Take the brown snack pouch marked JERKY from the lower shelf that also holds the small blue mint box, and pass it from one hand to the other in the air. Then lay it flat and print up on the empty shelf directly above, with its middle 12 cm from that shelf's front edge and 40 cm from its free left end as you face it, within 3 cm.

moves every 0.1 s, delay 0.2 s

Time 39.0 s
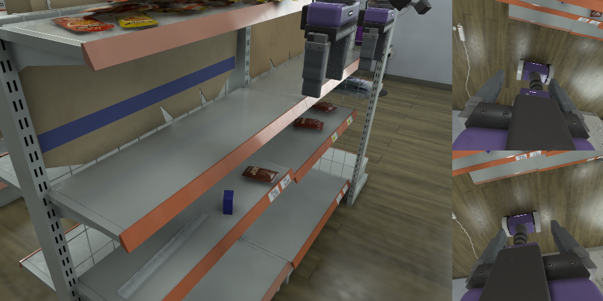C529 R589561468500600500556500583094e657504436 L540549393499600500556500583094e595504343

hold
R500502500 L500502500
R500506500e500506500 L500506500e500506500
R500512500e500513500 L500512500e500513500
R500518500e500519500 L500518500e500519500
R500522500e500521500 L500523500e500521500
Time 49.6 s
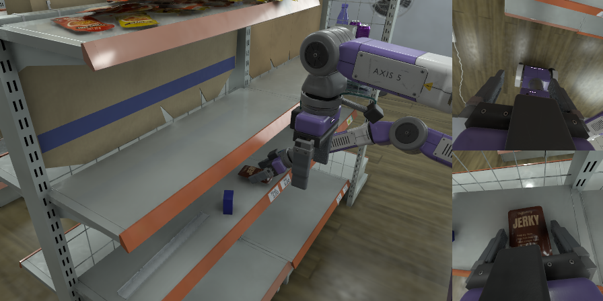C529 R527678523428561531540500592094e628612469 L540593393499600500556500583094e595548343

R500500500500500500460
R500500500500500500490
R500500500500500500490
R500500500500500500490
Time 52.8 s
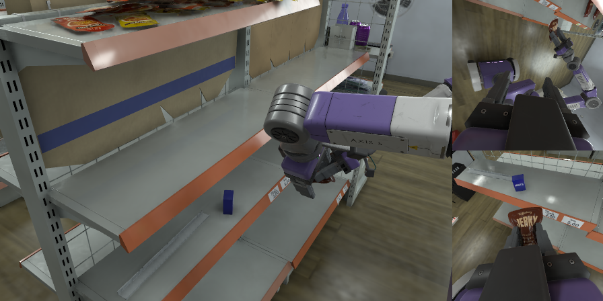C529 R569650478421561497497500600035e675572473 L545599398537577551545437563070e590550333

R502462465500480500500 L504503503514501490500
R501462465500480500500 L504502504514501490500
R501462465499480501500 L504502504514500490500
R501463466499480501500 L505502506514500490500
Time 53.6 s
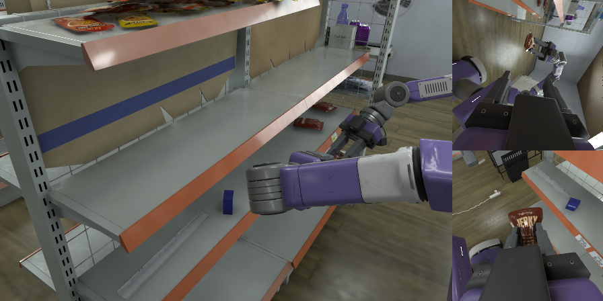C529 R571617446437562453440500580035e683580478 L550601404557533575519406527070e581557330

R503470472499484500500 L515500519511500492500
R502477479499488500500 L513500516508500494500
R501485487500492500500 L509500512505500496500
R501492493500496500500 L504500505503500498500
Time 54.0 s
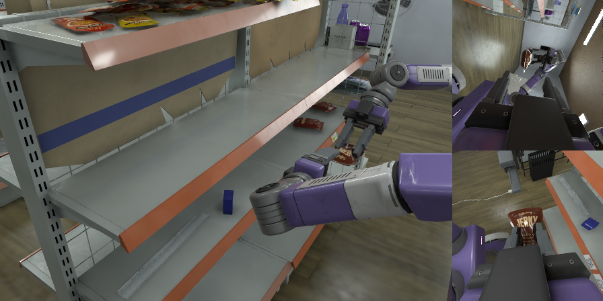C529 R573604434450562439423500564035e676580478 L556601411560514579508401511070e579558332

hold
L500500500
hold
L501500501
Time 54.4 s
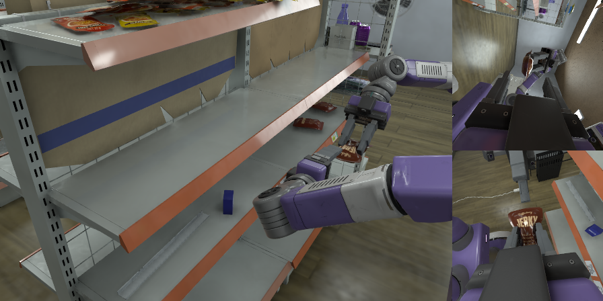C529 R573602432452562438421500561035e674579478 L557601412560510579506401508070e578559332

L504501506
L509501512
L514502517
L516503520
L516503520
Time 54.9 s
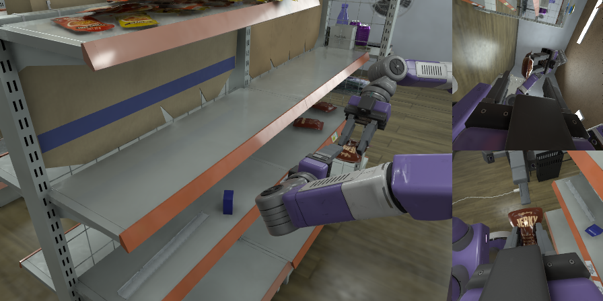C529 R573602432452562438421500561035e674580478 L560601416560510579506401508070e579558333

L515503519
L512502515
L508501511
L504501506
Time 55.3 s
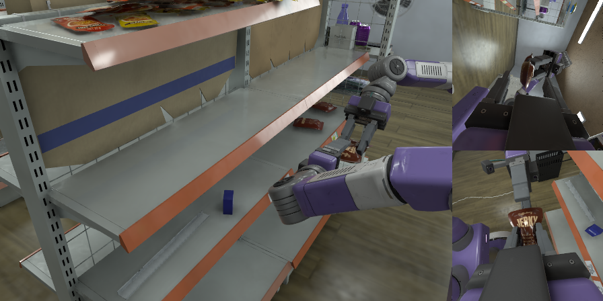C529 R573602432452562438421500561035e674580478 L567602424560510579506401508070e580558336

hold
hold
L500499499500500500460
L500499499500500500460
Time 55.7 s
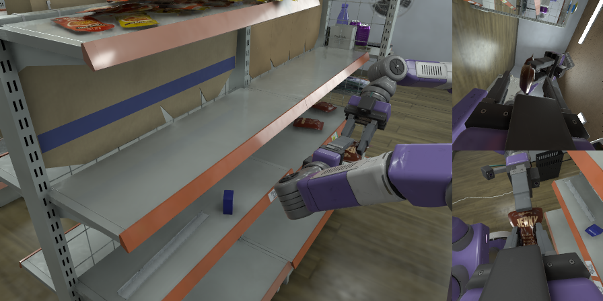C529 R573602432452562438421500561035e674580478 L568603426560510579506401508070e580558336

L500500500500500500460
L500501500500500500460
L500500500500500500460
L500500500500500500467
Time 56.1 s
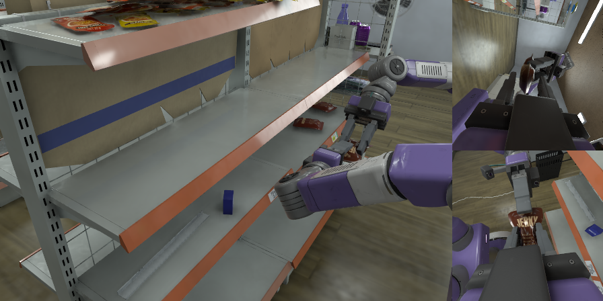C529 R573602432452562438421500561035e674580478 L568603426560510579506401508033e580558336

hold
hold
hold
hold
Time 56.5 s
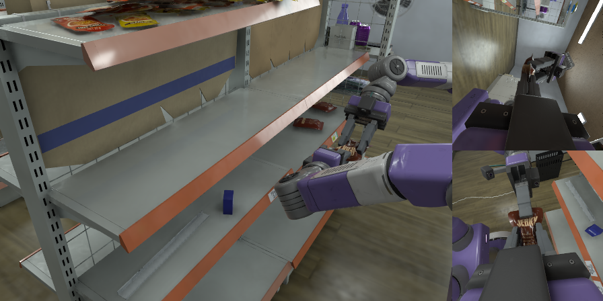C529 R573602432452562438421500561035e674580478 L568603426560510579506401508003e580558336

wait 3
R500500501500500500540
R500500501500500500540
R500500500500500500540
R500500500500500500540
R500500500500500500540
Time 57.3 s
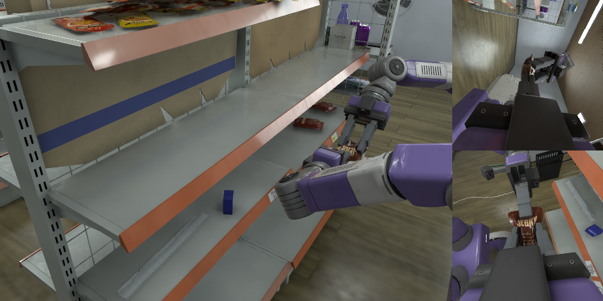C529 R573602432452562438421500561039e674580478 L568603427560510579506401508002e580558336

R500500500500500500534
hold
hold
hold
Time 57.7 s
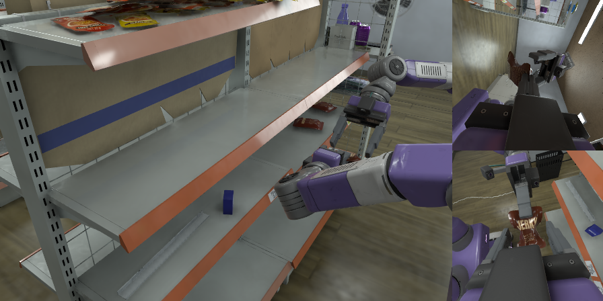C529 R573602432452562438421500561082e674580478 L568603426560511579506401509002e580558336

hold
R503497503
R507491509
R513485516
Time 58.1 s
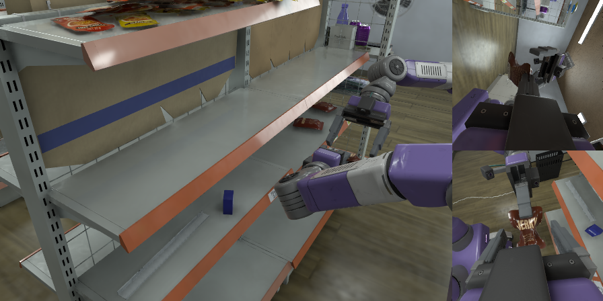C529 R573602432452562438421500561094e674580478 L568603426560511579506401508002e580558336

R520482523
R527482527 L497498501500498500500
R531484529 L493495504499495500500
R532487529 L487492507499491500500
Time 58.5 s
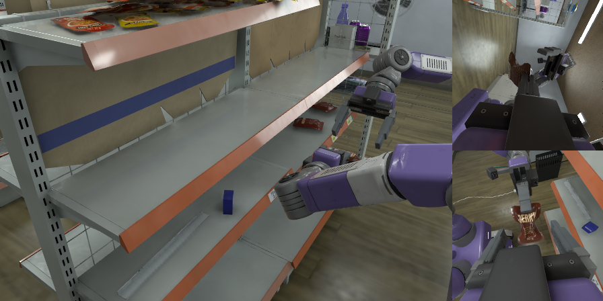C529 R579596440452562438421500561094e682579477 L568603426560510579506401508002e580558336

R531490527 L481489510498486501500
R526493522 L477486512498483501500
R519495515 L475485513498481501500
R511497509 L473485513498481501500
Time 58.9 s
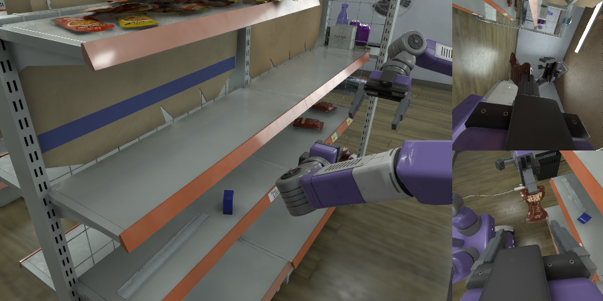C529 R591591451452562438421500561094e690579477 L563600429550512586506401511002e582556335

L472485512498481501500
L472486512498480500500
L471488513497480500500
L469490514497481500500
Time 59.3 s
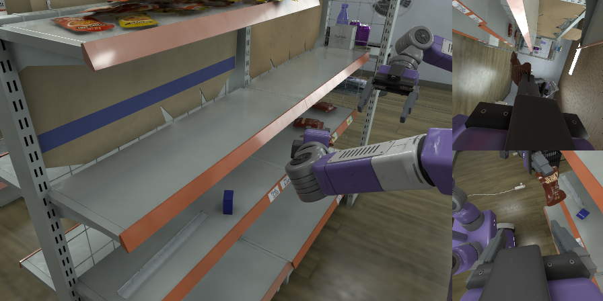C529 R597589455452562438421500561094e693580477 L550592435521516596503401516002e588551332

L466492515497481500500
L464495516497481500500
L462497516497480500500
L460500517497481499500
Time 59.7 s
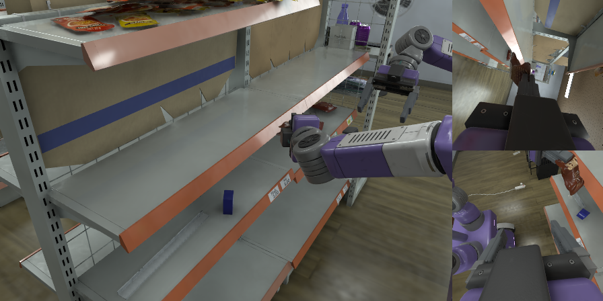C529 R597589455452562438421500561094e693580477 L537589441494521598497402520002e589551335

L458502518496481499500
L456504518496481499500
L456504519497481499500
L456505518497481499500
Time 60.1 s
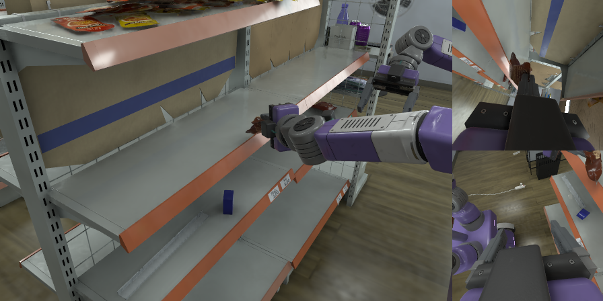C529 R596589455452562438421500561094e693580477 L519589448468526591490403524002e586553343

L457506517496481499500
L462507515496484498500
L473508512495488497500
L482509509494491497500e517512548
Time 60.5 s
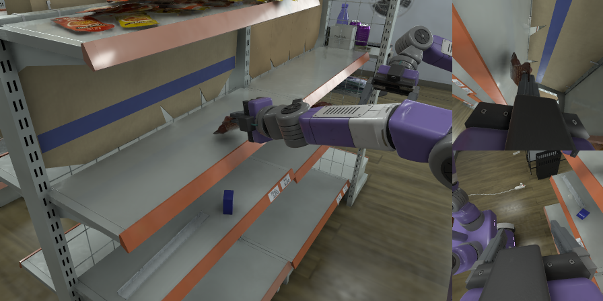C529 R596589455452562438421500561094e693580477 L501592455446531578481405525002e585558360

L487513505492494495500e511515539
R500500500 L493518502491497493500
L499520501491498492500
L501517499492499494500
